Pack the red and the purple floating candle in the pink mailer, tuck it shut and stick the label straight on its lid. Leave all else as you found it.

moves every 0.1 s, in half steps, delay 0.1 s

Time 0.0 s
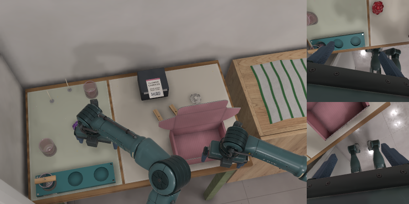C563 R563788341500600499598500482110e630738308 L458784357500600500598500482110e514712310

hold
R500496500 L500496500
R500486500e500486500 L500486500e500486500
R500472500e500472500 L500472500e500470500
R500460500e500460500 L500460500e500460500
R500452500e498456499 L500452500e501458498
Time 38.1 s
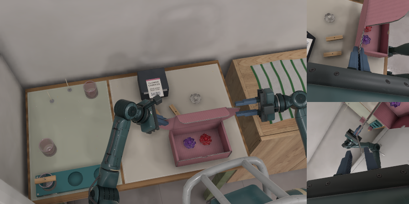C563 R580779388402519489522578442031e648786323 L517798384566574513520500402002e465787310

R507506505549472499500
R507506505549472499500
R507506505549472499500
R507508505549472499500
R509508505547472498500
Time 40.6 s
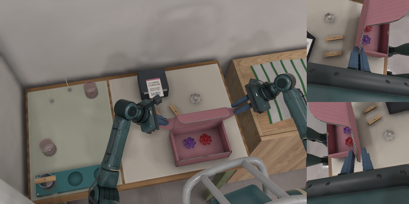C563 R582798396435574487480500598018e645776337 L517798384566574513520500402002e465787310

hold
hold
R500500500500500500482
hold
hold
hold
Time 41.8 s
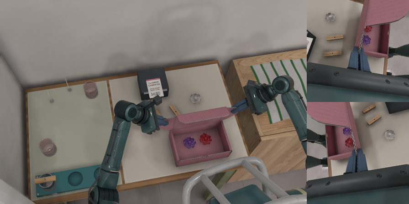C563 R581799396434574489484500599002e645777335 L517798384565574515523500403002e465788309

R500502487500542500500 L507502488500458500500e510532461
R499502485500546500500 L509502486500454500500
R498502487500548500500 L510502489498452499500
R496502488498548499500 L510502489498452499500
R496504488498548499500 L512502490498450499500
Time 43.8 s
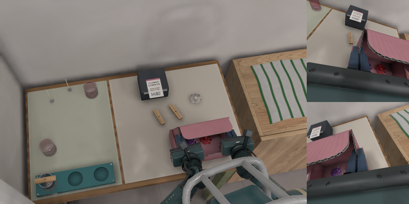C563 R576802381487549586599503513002e640803291 L528802372478549584596498526002e491809278

R502530482529488496500 L507524481528514512500
R502524488519488494500 L505520487517512511500
R499518491510492495500 L506514494508510507514
hold
R496510499497498497500 L504506499
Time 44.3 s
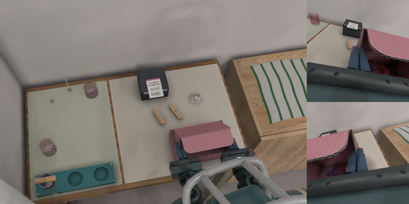C563 R577807376480519596598500520002e645800275 L529807367480520596598500520005e480809270

hold
L502498490500500500506e496500501
L506492470501498498500e492498504
L507492469499496497500e488496510
L505496485e485494524
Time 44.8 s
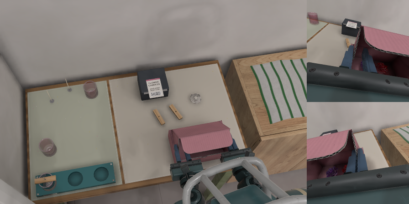C563 R577807376479519596598500521002e645799275 L530807364481521596598500519022e479809270

L501500498500500500500e480492533
L502500494500500500507e482492527
L508494471501496498500e496498505
L507488456501496496500e500500494
L493492466e488498491
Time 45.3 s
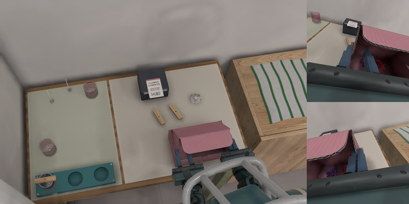C563 R577807376479519596598500521002e645799275 L531806361480521596598500520029e475807276

L469498485500498500495e470494489
L441500492497502503500e442484483
L430496500492508510500e422474487
L449492524484518522500e431470513
L474488544476526532500e449468541
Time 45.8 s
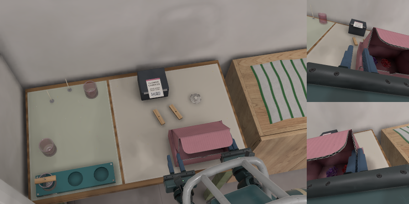C563 R577807376479519596598500521002e645799275 L523805354480522595598500521024e464804272

L485486552473528535500e458464557
L489482549472530537500
L495474538470530536500
L501466526470530536497
L507458515472530537500
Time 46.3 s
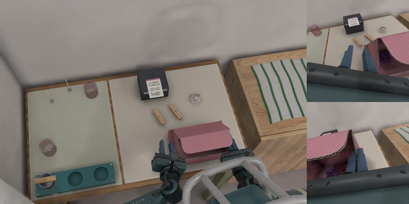C563 R576807375479519596598500521002e645799275 L517800365494540592595531493024e453794287

L510454508472532537500
L511452506470532536500e503448580
L519454505470530536510e516446585
L540464502470530536504
L561474496470530536508
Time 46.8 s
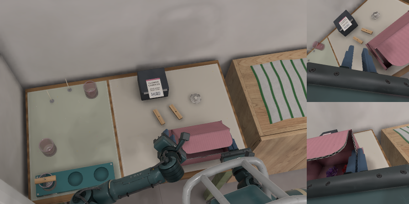C563 R576807375479519596598500521002e645799275 L520787369501564576570554453025e453782307

L581480493472530537500
L596486494473530535515e595440585
L601490496473530533500e592414582
L604496501476526530504e589400571
L605506508484518522500e594406551
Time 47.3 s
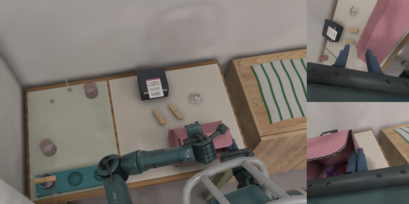C563 R576807375479519596598500521002e645799275 L542782368496582557533555423040e475766330

L600512513489512513500e590420533
L579512511493506508500e568440518
L552510510495504502500e546462508
L525506507498502499500e520484503
hold
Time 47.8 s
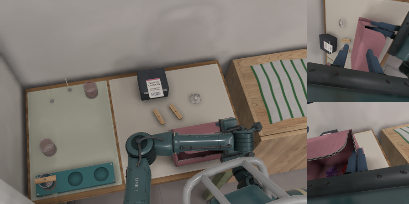C563 R576807375479519596598500521002e645799275 L564784370489586549517551416044e496747339

hold
hold
L500500500
hold
L500512500
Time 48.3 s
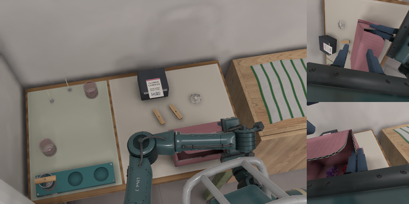C563 R576807375479519596598500521002e645800275 L566784370490587549517550415044e497746339

R501510503497500497514 L498526499
L499536497
R500508500496502499520 L499536497
R501498485 L499526497500498500503
R504490465499504502509 L499512497500498500503
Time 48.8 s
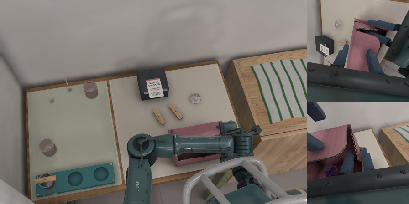C563 R576808375480521596598499521023e645800276 L565791370490587549517550415044e496750338

R508486450499504504500
R509484446499504504500
R519488464499504502500e518478468
R531494490499502502493
R548502513495498502500
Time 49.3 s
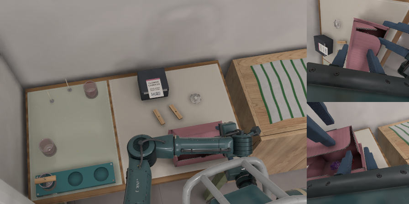C563 R579804364482521596598502518030e647796265 L565792369490587549518550415047e496750338

R563506531487494506493
R545506546474488512500e588438585
R512508555462480516496e582432625
R492510559458478517500e563428631
R487512555455476518500
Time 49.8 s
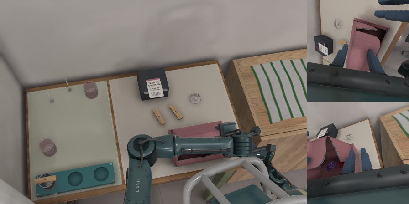C563 R589806373471536589596514526015e666782282 L565792369490587549518550415047e496750338

R487510548457478519496
R491506543460480517500
R490506539463482514500
R491504537467484514500
R491504537469484514500
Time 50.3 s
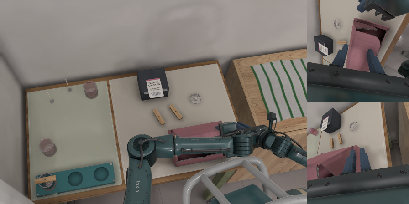C563 R586808386449559563586539534011e673764308 L565792369490587549518550415047e496750338

R492504535469484514500
R488502538465484515496e473514546
R486502544458480517500e453546549
R481504546454474522495
R472508543451472523500
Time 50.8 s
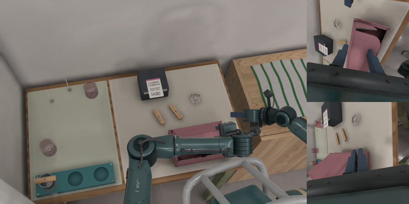C563 R583810398431566528572563529000e667765321 L565792369490587549518550415047e496750338

R457520531454474522500
R430544506459478519500
R414562486466482513500
R417562472473486509500
R435550468481492506500
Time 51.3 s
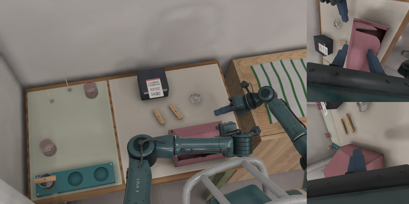C563 R569818402418557490555582516000e641776339 L565792369490587549518550415047e496750338

R463534467
R484518473498500499500
R495508485
R499502496
hold
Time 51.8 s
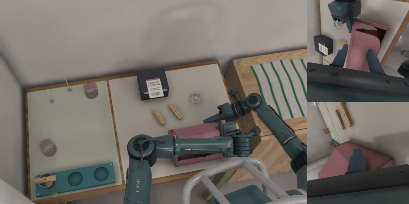C563 R559826395417553483552585511000e635781338 L565792369490587549518550415047e496750338

hold
L501506496
L500512494
L499518491
L499520491
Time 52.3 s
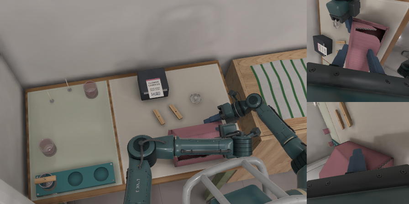C563 R559826395417553483552585511000e635781338 L565793369490587549518550415047e496751338

L498520493
L499520497
L499522502
L499522504
L499522504
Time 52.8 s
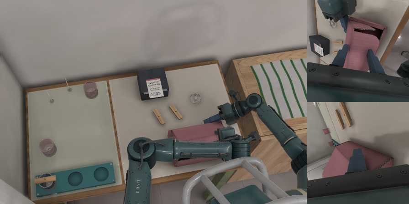C563 R559826395417553483552585511000e635781338 L565799368490587549518550415047e496754337

L497520508
L497520509
L496520511
L498520512
L498518510
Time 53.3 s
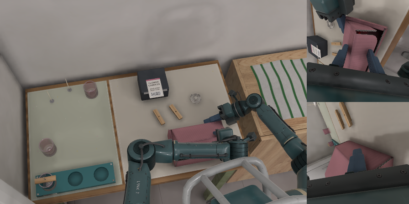C563 R559826395417553483552585511000e635781338 L565803369490587549518550415047e496756337

L498512506
hold
L499504504500500500497
hold
hold
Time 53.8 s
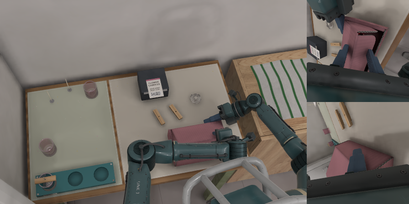C563 R559826395417553483552585511000e635781338 L565805370490587549518550415045e495757336

hold
L499514502
L497526501
L498534499
L498532499497500501504
L499526497490500498500
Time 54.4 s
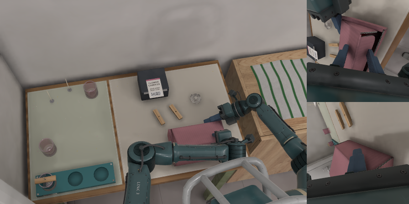C563 R559826395417553483552585511000e635781338 L565808369490587549518550415045e495759336

L499516496482500496507
L500510494478498496500
L502508490476498496512
L504510484474500495500
L502510484474500495510e498500499
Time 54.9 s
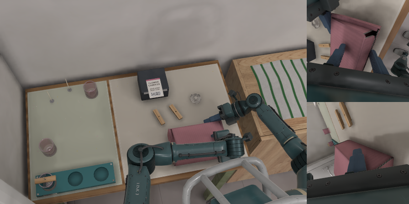C563 R559826395417553483552585511000e635781338 L565812368492592538519538410061e495761335

L502518484478500496500e501504498
L503524486486500497500
L502530488492500497500
L501528492496500499500
L500528494
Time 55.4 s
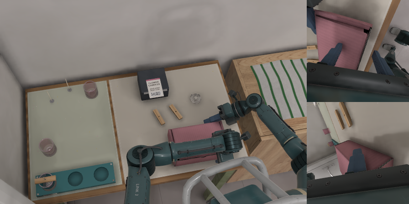C563 R559826395417553483552585511000e635781338 L566817364496598522520522405075e495763334

L501524496
L501514498
hold
hold
R514488507 L501486498
